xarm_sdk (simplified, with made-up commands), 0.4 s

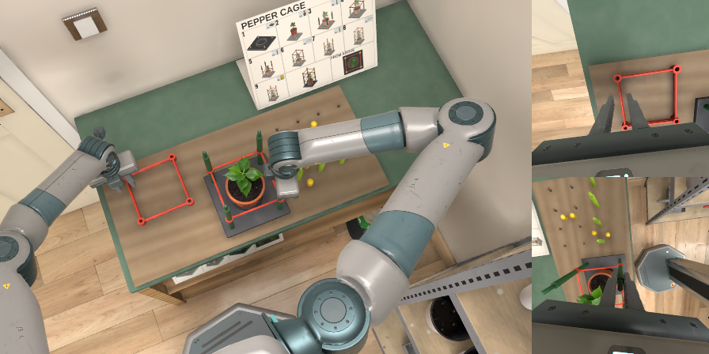R 391 -366 232, 0 0 -100, -91 42 0, 14. L 675 -22 72, 0 0 -100, -16 -99 0, 30. Base. Camera 114 -140 1428, 26 -16 -95, -54 -84 0
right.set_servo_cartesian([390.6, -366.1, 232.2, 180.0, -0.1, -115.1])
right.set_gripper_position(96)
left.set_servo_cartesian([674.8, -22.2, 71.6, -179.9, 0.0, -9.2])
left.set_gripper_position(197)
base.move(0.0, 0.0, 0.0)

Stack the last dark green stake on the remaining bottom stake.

right.set_servo_cartesian([390.6, -366.0, 232.1, 179.9, -0.2, -115.1])
right.set_gripper_position(3)
left.set_servo_cartesian([675.1, -21.3, 50.6, -179.9, 0.0, -9.1])
base.move(-0.1, 0.0, 0.0)
